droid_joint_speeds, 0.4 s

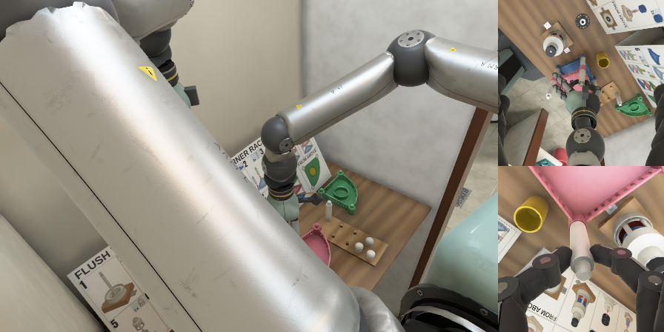R joints 92 6 -113 82 -66 6 16, 525 4 221, -2 3 -100, -88 48 3, 12, tips 0 -15 143, 23 87 142, 0 14 146, -23 87 142. L joints 135 16 -133 81 -71 47 -62, 598 174 536, -1 0 -100, 88 -47 -1, 126, tips 0 76 145, 23 -74 147, 0 -74 147, -23 -74 147. Torso joints 923. Base. Camera 80 309 916, 68 -36 -64, -55 -83 -12

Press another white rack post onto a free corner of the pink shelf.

[-0.01, -0.01, -0.01, -0.01, 0.01, -0.01, 0.00, 1.00, 0.000, -0.003, 0.005, 0.000, 0.000, 0.000, 0.000, 0.005, 0.008, 0.000, 0.000, 0.000, 0.00, 0.00, 0.00, 0.00, 0.00, 0.00, 0.00, 0.00, 0.000, 0.000, 0.000, 0.000, 0.000, 0.000, 0.000, 0.000, 0.000, 0.000, 0.000, 0.000, 0.000, 0.000, 0.000, 0.000]
